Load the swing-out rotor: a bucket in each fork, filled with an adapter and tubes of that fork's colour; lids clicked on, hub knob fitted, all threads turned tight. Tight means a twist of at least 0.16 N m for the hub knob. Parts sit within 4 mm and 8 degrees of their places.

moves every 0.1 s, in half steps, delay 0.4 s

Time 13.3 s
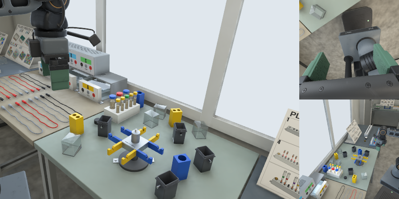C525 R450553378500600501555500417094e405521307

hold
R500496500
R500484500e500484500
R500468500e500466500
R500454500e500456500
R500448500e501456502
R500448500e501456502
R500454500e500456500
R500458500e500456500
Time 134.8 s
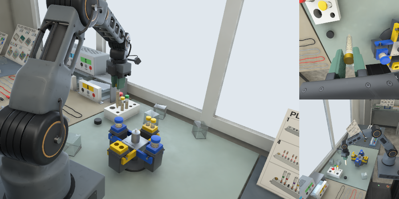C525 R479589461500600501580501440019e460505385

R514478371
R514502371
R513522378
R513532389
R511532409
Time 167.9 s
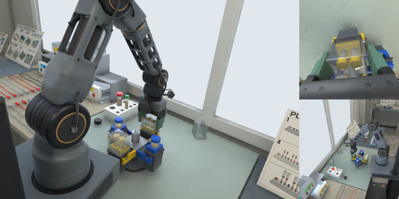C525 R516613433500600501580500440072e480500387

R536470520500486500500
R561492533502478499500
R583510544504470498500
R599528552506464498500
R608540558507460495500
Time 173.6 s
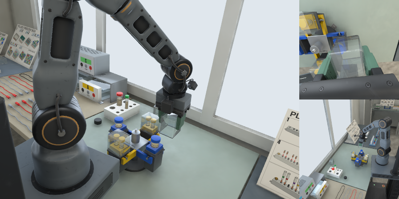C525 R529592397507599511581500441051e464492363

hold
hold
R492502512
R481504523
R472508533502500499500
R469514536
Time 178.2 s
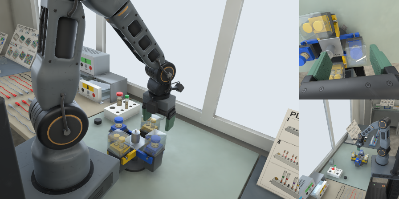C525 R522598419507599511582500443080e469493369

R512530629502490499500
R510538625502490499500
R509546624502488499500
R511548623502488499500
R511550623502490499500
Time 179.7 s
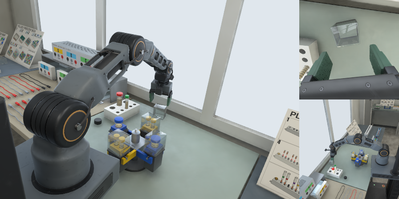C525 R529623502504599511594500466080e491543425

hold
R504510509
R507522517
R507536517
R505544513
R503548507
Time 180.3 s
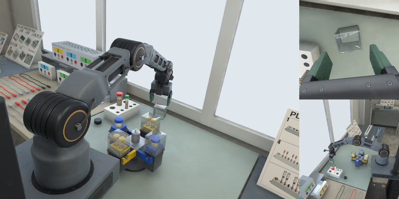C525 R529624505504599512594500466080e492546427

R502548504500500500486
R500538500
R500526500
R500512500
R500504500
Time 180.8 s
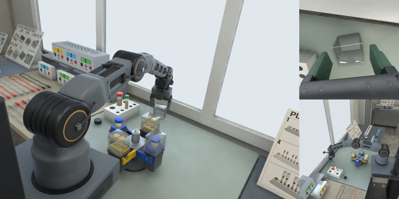C525 R530634507504599512594500466080e493558429

hold
R500500500500500500485
hold
hold
hold
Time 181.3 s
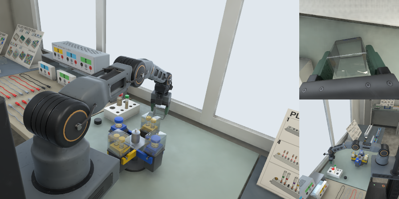C525 R530639507504599512594500466066e493561430

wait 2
R499486498
R498470496500498500500
R491450484500490500500
R482440466500482500500
R468436437500470500500
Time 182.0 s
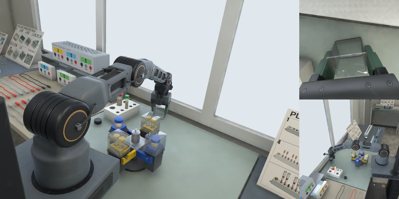C525 R530638507504599512594500466061e493560429

R456442414500458500500
R448442400498450501500
R444442395498448501500
R443440392498446501500
R445442393498446501500
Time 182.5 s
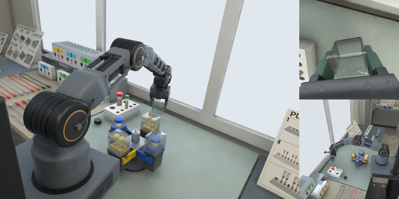C525 R525625498502599513598500483061e490534422

R445442393498446501500
R445442393498446501500
R446442394498446501500
R448444400498448501500
R453450411498454501500
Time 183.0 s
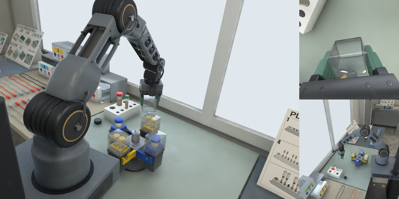C525 R511610471497599513595499530061e480507401

R460458423498460501500
R469472439498468501500
R477484453498476501500
R486500471498484501500
R494510485
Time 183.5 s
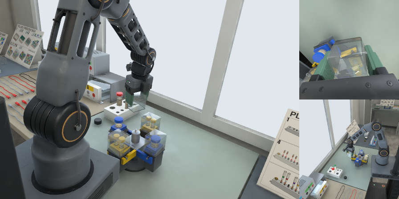C525 R498595445492599510573499569061e467495378

R498510494
hold
R500498500500498500500
hold
hold
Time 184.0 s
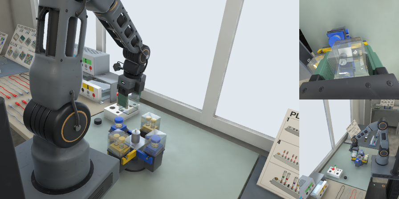C525 R493594436491599508561500579061e464493372

R490502491
R477504481
R466508471
R462514466
R473526476
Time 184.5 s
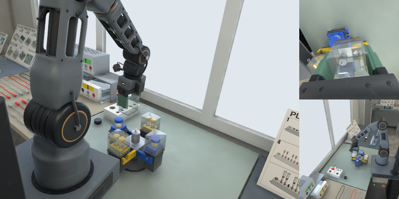C525 R493594436491599507560500580061e464493372

R489538489
R499550498
R500550500
R500542500
R500532500
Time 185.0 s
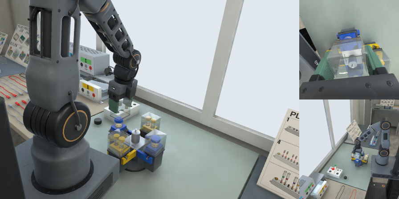C525 R485598429491599508560500580061e462493369

R500528500
R500526500
R500522500
R500518500
R500516500
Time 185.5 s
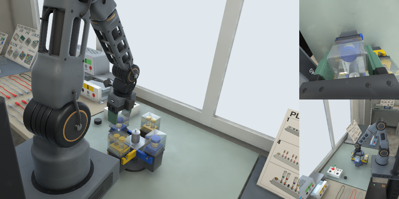C525 R485610429490599507560500580061e466495378

R500520500500498500500
hold
hold
R500514500
R500508500
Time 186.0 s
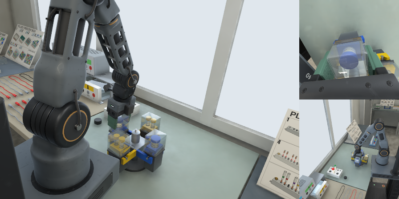C525 R485613429490599508560500580061e468495380

R500504500
R500500500
hold
hold
R502500499500500500511
hold
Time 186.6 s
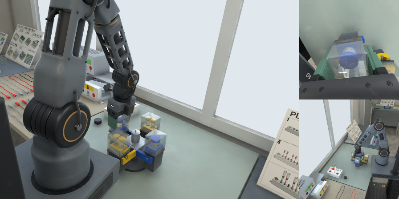C525 R485613429490599508560500580061e467495380

hold
hold
hold
hold
R498496501
R500486500
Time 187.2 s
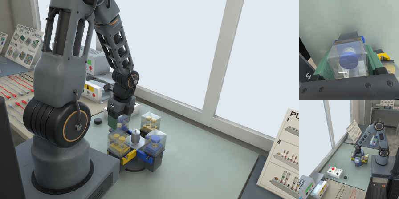C525 R485613429490599508560500580068e468495380

R500470500
R500448500
R497434503500500500481
R490444517
R479468534497502499500
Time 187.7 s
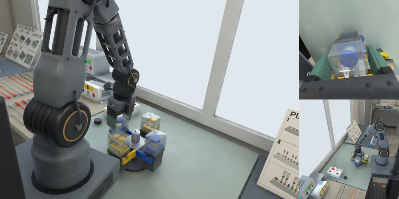C525 R485610429490599508560500580072e466494377

R464500560497502497500
R451526581496504495500
R442554591496504495500
R443574592496504495500
R444584590498504494500
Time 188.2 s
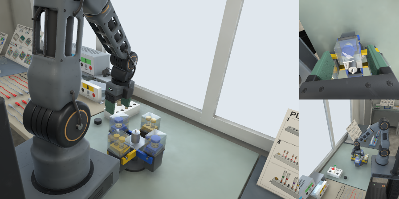C525 R481600436492599507561500580062e462493373

R445586587498504494500
R445584583498504496500
R450578579498504496500
R459566564498504496500
R468554550
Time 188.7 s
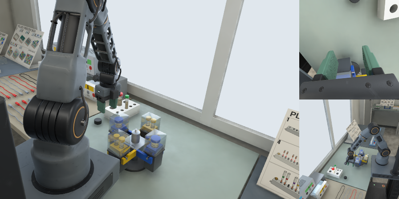C525 R466618459497600502563500577053e462504402

R481536534500500500500
R489522522500500500500
R495510509
hold
R500500500
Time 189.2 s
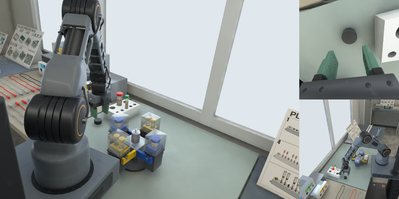C525 R456634475500600500565500576053e457519419

hold
R500502500
R497512503
R491526506
R491538506
R495544504500500500486
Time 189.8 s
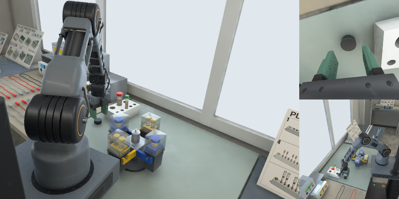C525 R455635476500600501565500576053e457520421

R499538503
R498528501
R498514501
hold
hold
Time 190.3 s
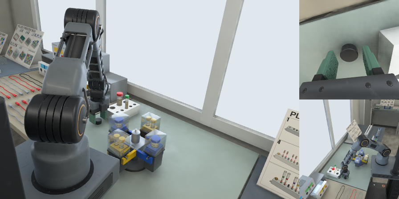C525 R454644477500600500566500576053e456526425

R502498499500500500485
hold
hold
R500500500
hold
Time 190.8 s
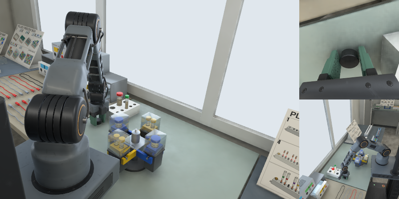C525 R454646477500600500566500576034e456528426

hold
R500484500
R503468497500498500500
R514448481500488500500
R529434465500476500500
R543418448500464500500
R555410432500456500500
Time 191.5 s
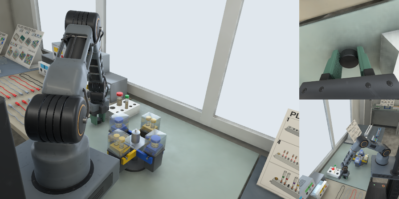C525 R454643477500600500565500576034e456525425

R560406426497452499500
R562404423497448499500
R560404426497448499500
R559408426500450500500
R556426430500454500500
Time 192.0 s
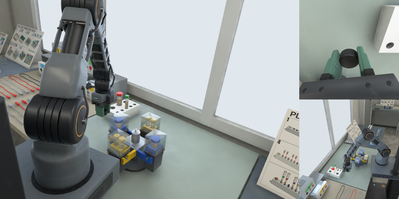C525 R465621463500600501537499593034e462507406

R555444432497454499500
R559470428497450499500
R565490422499446498500
R565500422500448500500
R558500431500452500500
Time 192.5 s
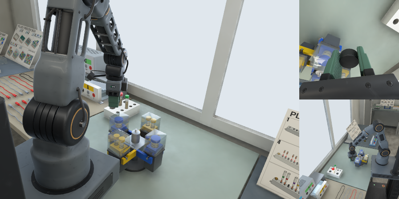C525 R481600444500600501493499600034e463495381

R545506445499462498500
R535510458499472498500
R523516476497482499500
R511518489
R503514497500496500500
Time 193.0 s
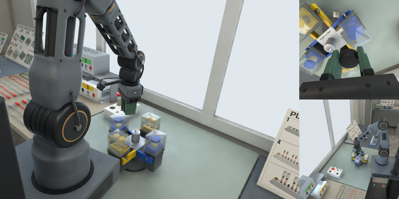C525 R496599425500600501452499588034e463493370

hold
hold
hold
R507504491
R515508479
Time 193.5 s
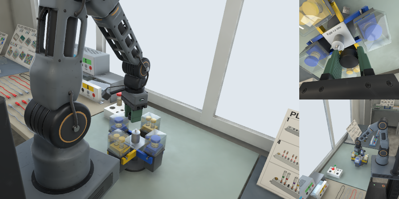C525 R499603422500600500444500583034e465493371

R518512471
R517514474
R510518483
R507518491
R503518497
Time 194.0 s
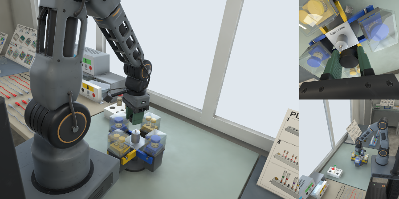C525 R501604418500600501444499583034e465493371

R501516497
R500516500
R500514500
hold
R500502500
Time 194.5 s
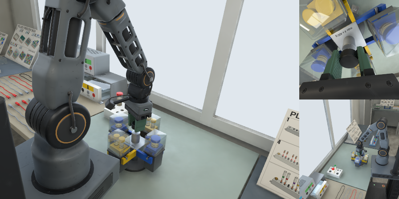C525 R503609416500600500444500583034e468494373

hold
hold
R500500500500546500500
R500500500500592500500
R500500500498612501500
R500500500498614501500
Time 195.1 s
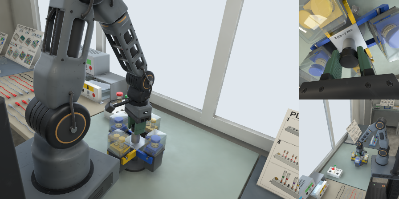C525 R503611416500600500444500583034e469494374

R500500500498614501500
R500500500498612501500
R500500500498612501500
R500500500498608501500
R500500500498582501500
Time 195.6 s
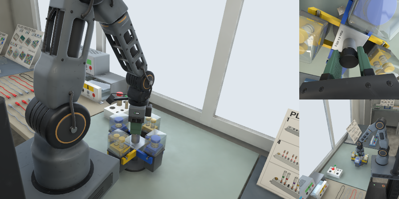C525 R503611416500600500525500597034e469494374

R500500500496554502500
R500500500496542502500
R500500500499538503500
R500500500499538503500
R500500500499542503500
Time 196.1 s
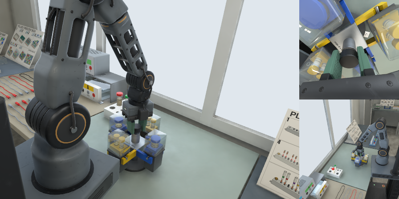C525 R503611416500600500590500543034e469494375

R500500500499568503500
R499500498498596501500
R499500498498610501500
R499500498498608501500
R499500498498582501500
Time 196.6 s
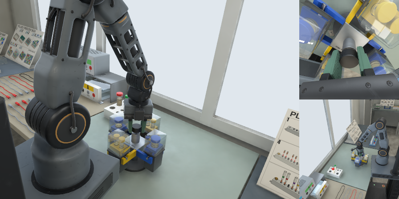C525 R503611416500600500600500506034e469494375

R499500498498554501500
R500500500498540501500
R500500500498538501500
R500500500498538501500
R500500500498542501500
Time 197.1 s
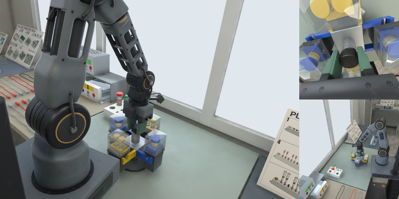C525 R503611416500600500567500426034e469494375

R500500500498568501500
R500500500498596501500
R500500500498610501500
R500500500497612499500
R500500500496612502500
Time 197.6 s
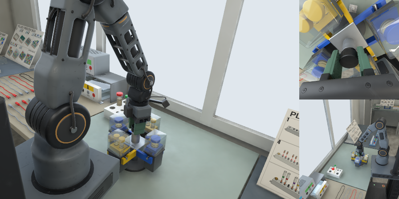C525 R503611416499600500538501407034e470494375

R500500500496614502500
R500500500496614502500
R500500500496612502500
R500500500496612502500
R500500500496614502500
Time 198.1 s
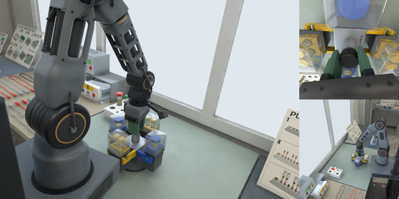C525 R503611416500600501443501418034e469494375

R500500500498614501500
R500500500500606500511
R500500500500568500500
hold
R500500500500504500500
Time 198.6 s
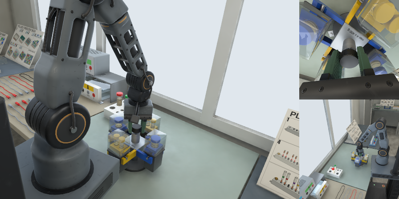C525 R503611416500600500400500507034e469494375

hold
hold
R500500500500492500500
R500500500500454500500
R500500500500412500500
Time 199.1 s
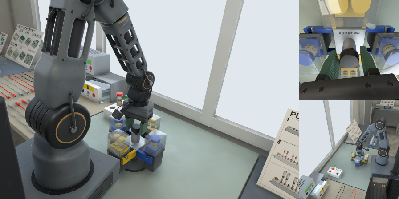C525 R503611416500600500411500546045e469494375

R500500500500390500500
R500500500500386500500
R500500500500386500500
R500500500501386502500
R500500500501386502500
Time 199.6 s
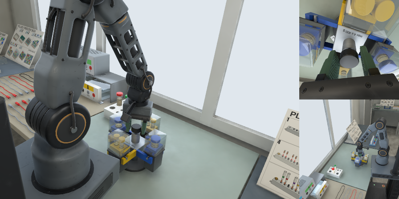C525 R503611416500600500400500495045e469494375

R500500500500386500500
R500500500500386500500
R500500500500384500500
R500500500500386500500
R500500500500386500500
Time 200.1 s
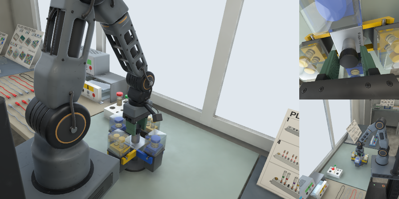C525 R503611416500600500454500411045e469494375

R500500500501386502500
R500500500501386502500
R500500500500386500500
R500500500500386500500
R500500500500386500500
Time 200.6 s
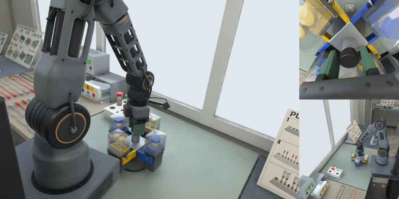C525 R503611416500600500554500416045e470494375

R502500499500386500500
R500500500500386500500
R500500500501386502500
R500500500501386502500
R500500500502392499500
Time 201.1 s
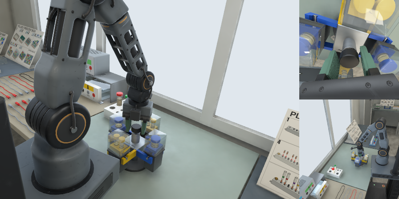C525 R503611416500600500600500504045e470494375

R500500500502432499500
R500500500500474500500
hold
R500500500500500500479
hold
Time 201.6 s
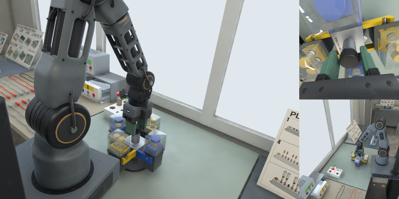C525 R503611416500600500557500582045e469494375

hold
hold
hold
hold
hold
hold
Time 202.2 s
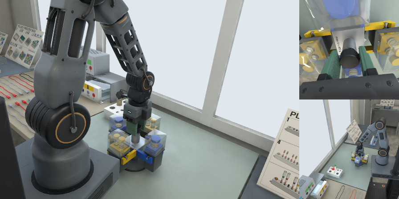C525 R503611416500600500557500582035e470494375

R500500500500546500500
R500500500500592500500
R500500500498614501500
R500500500498614501500
R500500500498614501500
R500500500498614501500
